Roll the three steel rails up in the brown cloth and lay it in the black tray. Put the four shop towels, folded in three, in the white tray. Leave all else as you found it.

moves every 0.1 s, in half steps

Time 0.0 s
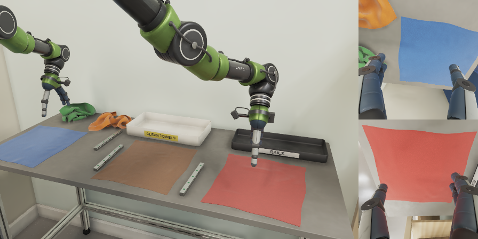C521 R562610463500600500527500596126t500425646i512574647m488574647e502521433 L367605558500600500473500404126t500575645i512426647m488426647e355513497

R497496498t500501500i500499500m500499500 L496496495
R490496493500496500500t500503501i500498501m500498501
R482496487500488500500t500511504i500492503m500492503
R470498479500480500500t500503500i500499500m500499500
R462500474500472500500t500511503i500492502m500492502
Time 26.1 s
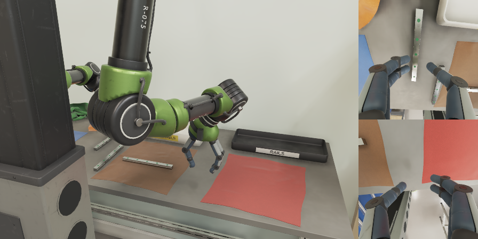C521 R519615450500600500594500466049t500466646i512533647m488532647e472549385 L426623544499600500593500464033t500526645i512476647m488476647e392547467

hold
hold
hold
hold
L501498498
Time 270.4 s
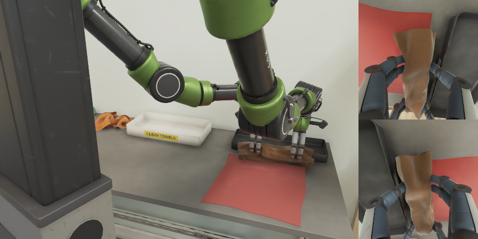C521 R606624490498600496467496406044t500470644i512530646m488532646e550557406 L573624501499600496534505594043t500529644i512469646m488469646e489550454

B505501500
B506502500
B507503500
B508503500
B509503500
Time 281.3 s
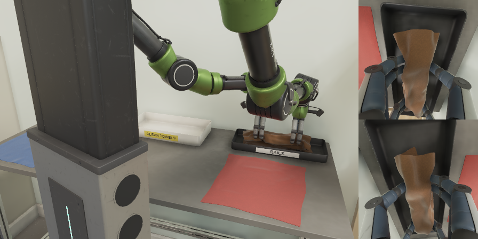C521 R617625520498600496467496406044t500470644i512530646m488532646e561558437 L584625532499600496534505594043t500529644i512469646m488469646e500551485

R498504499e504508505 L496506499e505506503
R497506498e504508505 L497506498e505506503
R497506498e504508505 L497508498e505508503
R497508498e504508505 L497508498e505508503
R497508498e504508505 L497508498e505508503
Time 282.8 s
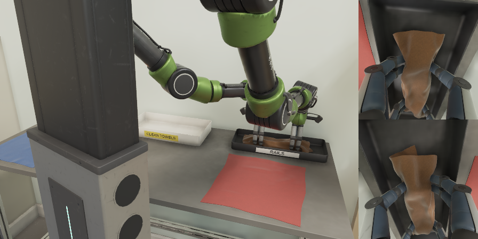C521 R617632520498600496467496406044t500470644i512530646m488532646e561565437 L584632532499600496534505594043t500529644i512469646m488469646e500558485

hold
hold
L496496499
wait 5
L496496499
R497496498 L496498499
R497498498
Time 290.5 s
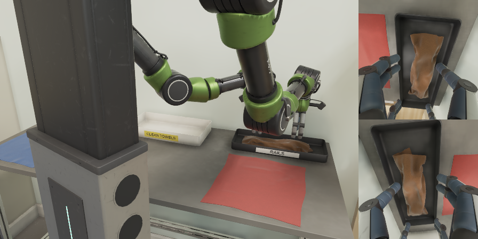C521 R616616517498600496467496406074t500454645i512545646m488545647e559567433 L582617530499600496534504594074t500546645i512455647m488455647e496563483

R485470458t500501500m500499500 L466472469t500499500i500502500m500501500
R481472450t500501500 L462472464t500496500i500503500m500503500
R481472443t500502500i500499500m500498500 L457474460t500498500i500502500m500502500
R480474437t500504500i500497500m500497500 L452474457
R480474435t500501500i500499500m500499500 L449476455
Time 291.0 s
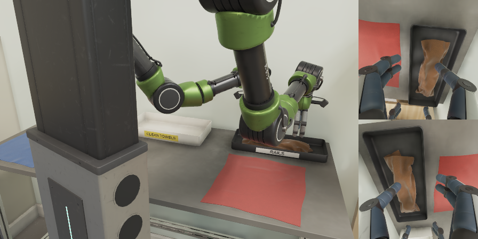C521 R613611508499600496467496406070t500456645i512543646m488543647e555572427 L575612523499600496534504594069t500543645i512457647m488457647e489568479

R482482449 L457480463
hold
R493494485
hold
hold
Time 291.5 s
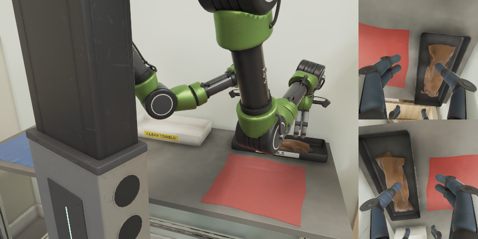C521 R611609501498600496467496406069t500456645i512543646m488543647e553574422 L570609518499600496534504594069t500543645i512457647m488457647e485571476

hold
L497498498
R498492499e502492504 L497492498e502492501
R497480501e502480504 L497482498e502480501
R497464501e502462504 L498464499e503464502
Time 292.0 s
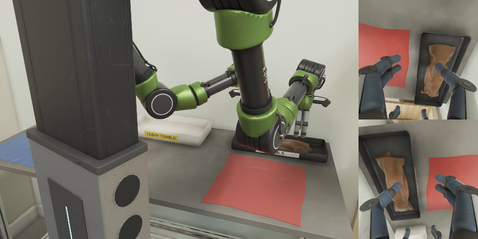C521 R612608501498600496467496406069t500456645i512543646m488543647e553574422 L570608518499600496534505594069t500543645i512457647m488457647e485571476

R497446501e502450504 L498446499e503450502
R498430499e504442505 L498430499e505442503
R498430499e504440505 L498430499e503440502
R497434498e502440504 L498436499e503440502
R497440498e502440504 L497440501e503440502
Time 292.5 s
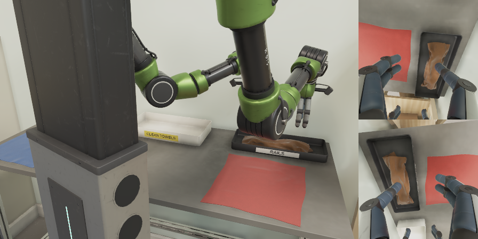C521 R612597501498600496467496406069t500456645i512543646m488543647e553564423 L570597518499600496534505594069t500543645i512457647m488457647e485561476

R496440499e502440504 L497440501e503440502
R497442501e502440504 L497440501e502440501
R497440501e502440504 L497440498e502440501
R498440499e503440502 L497442498e502440501
R497440498e503440502 L497440498e502440501
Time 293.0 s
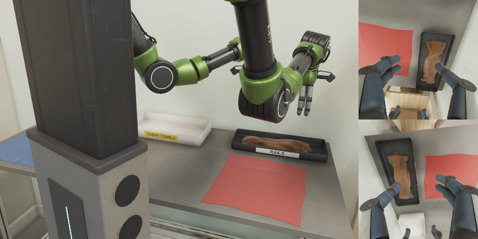C521 R612586501498600496467496406069t500456645i512543646m488543647e553552423 L570586518499600496534505594069t500543645i512457647m488457647e485549476

R497446498e502440501 L497446501e502440501
R497458498e500444500 L497458501e500444500
R498474499 L497474501
hold
hold
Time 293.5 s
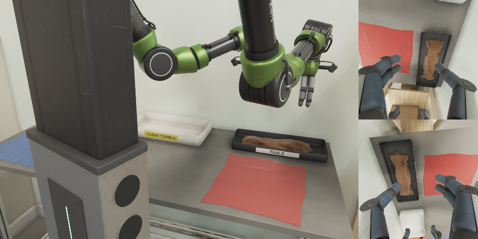C521 R612579501498600496467496406069t500456645i512543646m488543647e553544422 L570579518499600496534505594069t500543645i512457647m488457647e485540476

hold
hold
B498498502
B491492508
B482484516
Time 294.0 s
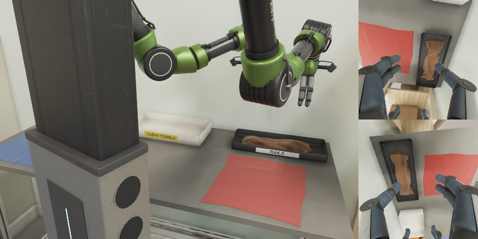C521 R611579501498600496467495406069t500456645i512543646m488543647e553544421 L569579518499600495533505594069t500543645i512457647m488457647e484540474

B473476524
L497494486 B465469530
B458463536
B454458541
B452455544
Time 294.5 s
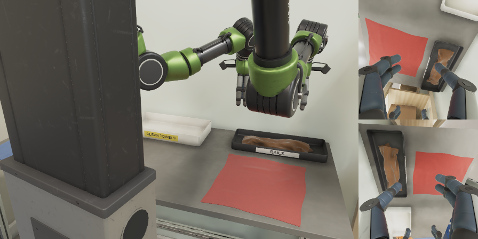C521 R600578489499600496480496402069t500456645i512543646m488543647e553544405 L556578500499600496520504598069t500543645i512457647m488457647e478541450

B451454545
B451454545
B453456543
B457460539
B462466534
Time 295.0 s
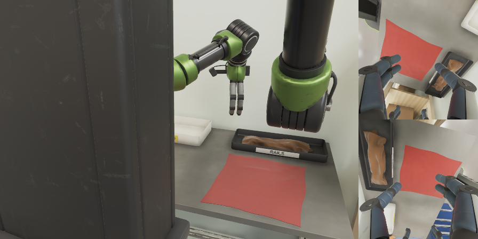C521 R591578475500600496495496400069t500456645i512543646m488543647e557543385 L546578479500600496505504600069t500543645i512457647m488457647e476540417

B468472528
B476479521
B485487513
R495500504
hold
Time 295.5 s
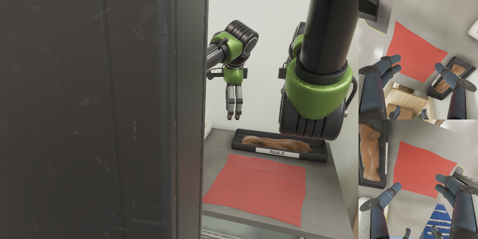C521 R588578470500600496501496400069t500456645i512543646m488543647e559543376 L543578471500600496500504600069t500543645i512457647m488457647e477540403

hold
hold
hold
hold
hold
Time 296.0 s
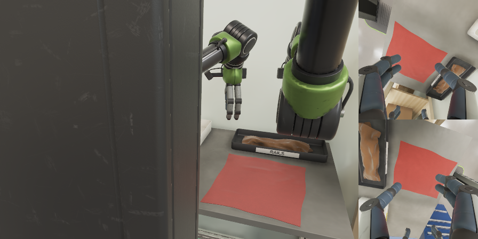C521 R587578470500600496501496400069t500456645i512543646m488543647e559544376 L542578472500600495500505600069t500543645i512457647m488457647e476540403

hold
hold
hold
hold
hold
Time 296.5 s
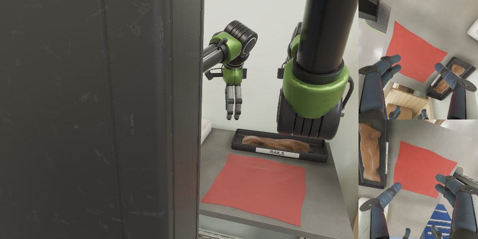C521 R587578470500600496501496400069t500456645i512543646m488543647e559543376 L542579472500600495500505600069t500543645i512457647m488457647e477540403

hold
hold
R497502493501492498500 L496502495501492498500
R496506488504484498500t500499500 L493508493504484498500t500501500i500499500
R495512482505478496500 L491512489505478496500
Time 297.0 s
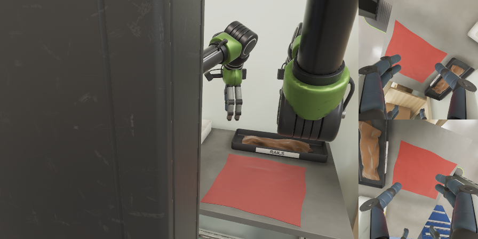C521 R587579469501600497505497400070t500456645i512543646m488543647e559544375 L542579471501600496495504600070t500544645i512457647m488457647e476541403

R495512479505474496500 L490512486507474497500
R493514475506470495500 L491514484508470496500
R493514475508468496500i500501500m500501500 L490514483508468496500t500501500m500499500
R493516475508468496500 L491518482506468495500
R494518474508466496500 L491518482506466495500
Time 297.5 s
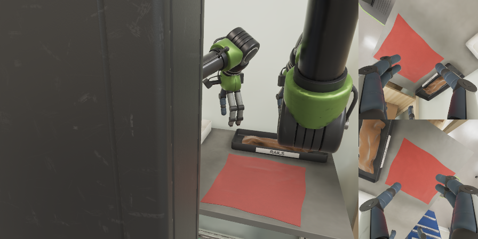C521 R587582465504600502525501403071t500456645i512543646m488543647e558546369 L541582469504600501476500597071t500545645i512457647m488457647e475542400

R494518474508464496500 L490518483508464496500
R493520471508464496500t500499500i500501500m500501500 L488518482508462496500t500501500i500499500m500499500
R493520471508462496500 L488520479508462496500
R492522470509462494500t500499500i500501500m500501500 L488520479508462496500
R493520468509460494500 L489522478509460494500
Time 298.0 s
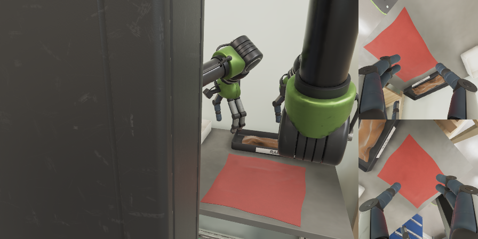C521 R586586461506600507546504411072t500455645i512544646m488544647e556548363 L539586466506600507455497589072t500545645i512456647m488456647e473544397

R493522468509460494500t500499500i500501500m500501500 L488522479509458494500t500501500i500499500m500499500
R493522468509458494500 L486522478509458494500
R491524467509456494500 L487524476509458494500
R492524465509456494500 L487524476511456495500
R492524465509456494500t500499500i500501500m500501500 L487524476511456495500t500501500i500499500m500499500
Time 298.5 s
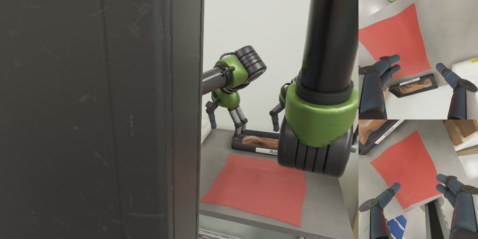C521 R585590455507599515569507428073t500454645i512544646m488544647e555550357 L537590462507599515431494573074t500546645i512455647m488455647e473545394

R491526464508456491500 L487524476510454492500
R492526465509454487500t500499500i500501500m500501500 L485524475509454487500i500499500m500499500
R491526464509454484500i500501500m500501500 L484526477510454482500i500499500
R491526464511454481500t500499500i500501500m500501500 L484528477509456480500t500501500i500499500m500499500
R491526464509454480500m500501500 L484528474509456480500
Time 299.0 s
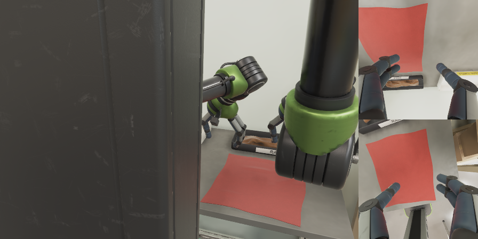C521 R584596448510596525589503455075t500453645i512546646m488546647e553551351 L535596457510596525411497546076t500547645i512454647m488454647e471546392

R490528462510454478500t500499500i500501500m500501500 L485528475510454478500i500499500m500499500
R492528463510454478500 L485526475510454478500
R490530462510454478500t500499500i500501500m500501500 L485528475510454478500t500501500i500499500m500499500
R492528463510454478500 L485528475510454478500
R490528462510454478500t500499500i500501500m500501500 L484530474509454477500i500499500m500499500
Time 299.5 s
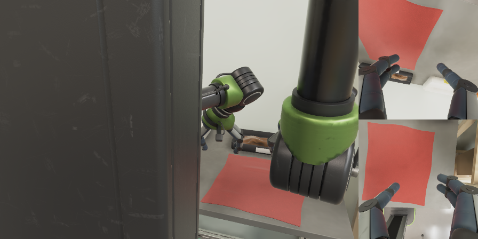C521 R583602441514592535598491483077t500452645i512546646m488546647e549552344 L533602453514592536402509517077t500548645i512454647m488454647e467548389

R490528462510454478500m500501500 L485530473509454477500
R491528460510454478500t500499500i500501500m500501500 L485528473509454477500t500501500i500499500m500499500
R491528460509454477500m500501500 L483528471510454478500
R491528460509456477500 L483528471510454478500
R491528457510456475500 L483528471509456477500
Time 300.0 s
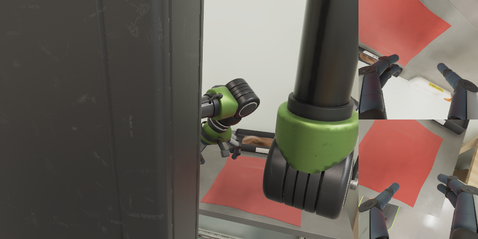C521 R582607434515587546596477512079t500451645i512547646m488547647e545552338 L530607448515587546404524488079t500549645i512453647m488453647e462549385

R491528457508458474500t500499500i500501500m500501500 L483528471508458474500i500499500m500499500
R489528456507460473500 L484528470507460473500
R490526459504464469500 L484526470504464469500
R489526456504466469500 L484526470503466468500
R489526456504468466500i500501500m500501500 L482526470504468466500t500501500i500499500m500499500
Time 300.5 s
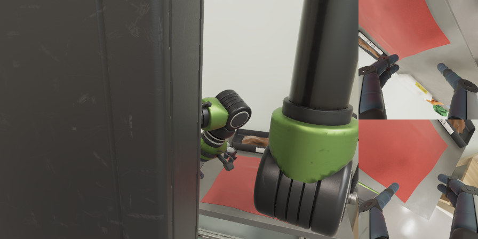C521 R580612426519582554584458534080t500451645i512548646m488548647e540552330 L528613443519582554416542466079t500549645i512452647m488452647e456551381

R489526456503468468500 L482526470503468468500
R489526456503468468500 L483526469503468468500
R489524456503470468500 L483524469503470468500
R491524457504470469500t500499500i500501500m500501500 L484524470504470469500t500501500i500499500m500499500
R491524457503472471500 L483524469503472471500
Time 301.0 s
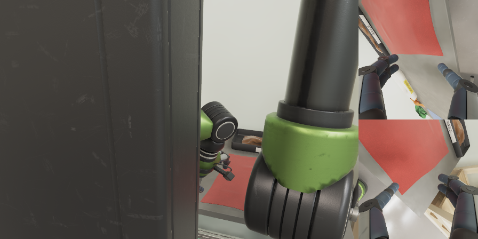C521 R579617419523577560567443547081t500450645i512548646m488549647e535550320 L525617438523577560433557453081t500550646i512452647m488452647e447552377

R491524457503472471500 L484522470503472471500
R491522457502474472500 L486522468502474472500
R490520459502474472500t500499500i500501500 L484522470502474472500i500499500m500499500
R490520459504474473500 L484520470504476473500
R491520460503476475500 L486520471503476475500
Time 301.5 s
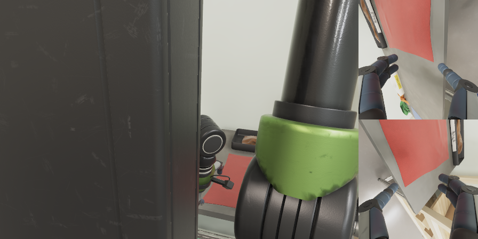C521 R577622411525570567544430557083t500449645i512549646m488549647e531547312 L522622432525570567456570443082t500550646i512451647m488451647e439552373

R492518463503476475500 L485518473503478475500
R492518463502478477500 L488518475502478477500
R492516465503480478500 L488518475503480478500
R493516468504482481500 L490516476502482480500
R494512477502486487500 L491512482502486487500
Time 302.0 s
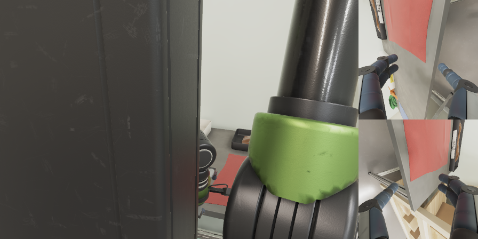C521 R576625404525565572525424560083t500449645i512549646m488549647e527544306 L520625427525565572475576440083t500550646i512451647m488451647e433552371

R497506486
hold
hold
hold
hold
hold
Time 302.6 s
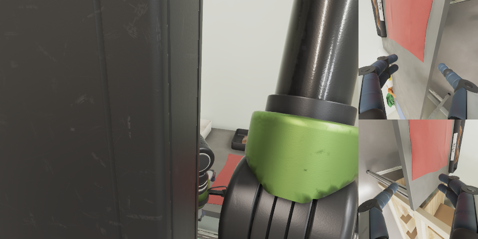C521 R576626403525565572521424561083t500449645i512549646m488549647e526544305 L520626427525564572478576439083t500550646i512451647m488451647e431552371

R497508501 L501508503
R498518503 L501518506
R498530506501502498500 L502528508499502497500
R498536506 L502534511
R499540509 L502538511
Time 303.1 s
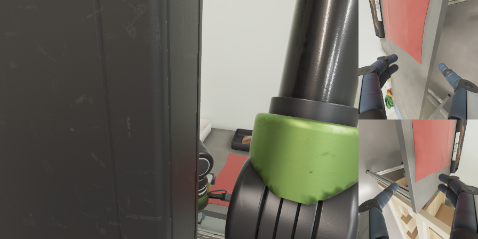C521 R576630404526564572521423560083t500449645i512549646m488549647e527544306 L520630428526564572479577439083t500550646i512451647m488451647e433552371

R498542506 L502540511
R498542506 L500542510
R498542506 L500542510
R500540507 L500542510
R500538507 L502540508
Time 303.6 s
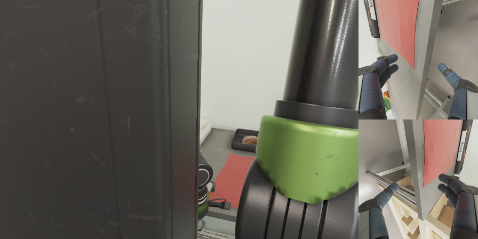C521 R576638406526564572521423560083t500449645i512549646m488549647e530546309 L521638430526564572479577439083t500550646i512451647m488451647e437552373

R501536506 L500536507
R501532506500502500500 L501532506
R501530503 L502528504
R501524503 L501526503
R501516503
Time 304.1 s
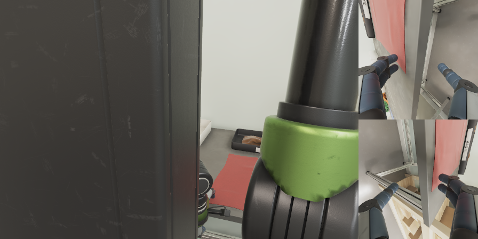C521 R576644407527564572522423560083t500449645i512549646m488549647e532548313 L521644431526564572479577439083t500550646i512451647m488451647e440552374

hold
hold
L498500499
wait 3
R498502499
R498504499 L498502499
R500506500
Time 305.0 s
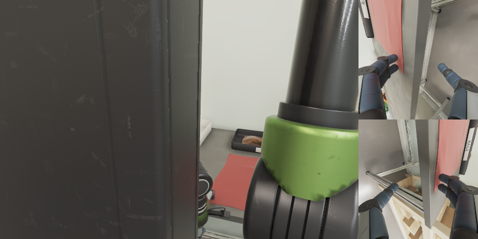C521 R576645407527564572522423560083t500449645i512549646m488549647e533548313 L521645431526564572479577439083t500550646i512451647m488451647e441552374

R500506500
hold
R499504497 L499498497
R497506493 L497500493
R496506492 L496500488
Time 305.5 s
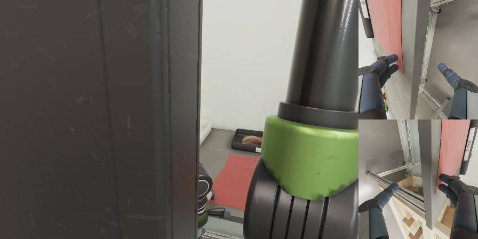C521 R576646407527564572522423560084t500449645i512550646m488551646e533548314 L521645431526564572479577439083t500550646i512451647m488451647e441552374

R495506489 L494502484
R495506489i500498501 L494502484
R495506487 L494500484
R495504487i500496501m500496501 L494500484
R495504487m500495501 L494500484
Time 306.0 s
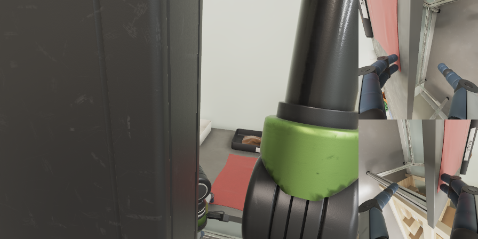C521 R576647405527564572522423560087t500449645i512554647m488554646e532548313 L520645428526564572479577439083t500550646i512451647m488451647e439552374

R495502487i500494500m500494500 L494500484
R495504487i500493500m500493500 L494502484
R495504487i500492500m500492500 L494502484
R495504487 L494502484
R495504487i500492501m500492501 L494502484
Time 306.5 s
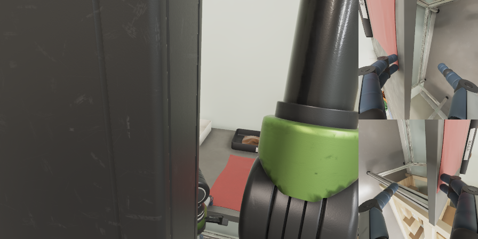C521 R575647404527563573522423559086t500449645i512552646m488552646e531547312 L519646425526564572479577439083t500550646i512450647m488450647e438552373

R495504487i500491501m500491501 L494500484
R495504487 L494500484
R496504485i500491500m500491500 L494500484
R494506484i500491500m500491500 L494502484
R494504484i500491500m500490500 L494502484
